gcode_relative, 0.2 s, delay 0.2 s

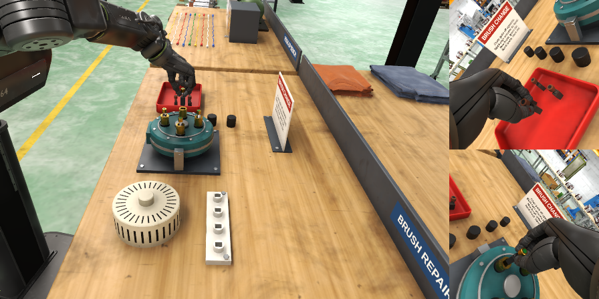R 485 157 1045, 4 3 -100, 82 57 5, 2, tips 13 32 104, 20 49 105, 5 44 105, -9 35 51, -18 33 46. L 390 400 961, 5 -1 -100, -98 17 -5, 2, tips 13 -32 104, 20 -49 105, 6 -46 105, -8 -35 51, -18 -34 46. Base. Camera 731 -655 1435, -12 82 -56, 98 19 7

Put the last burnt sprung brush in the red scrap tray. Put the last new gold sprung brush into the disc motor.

T1 G91 G1 X1.3 Y-1.6 Z-2.2 A1.3 B0.5 C1.4 S0.0
T2 G91 G1 X0.0 Y-1.0 Z-4.6 A0.0 B0.0 C0.0 S0.0
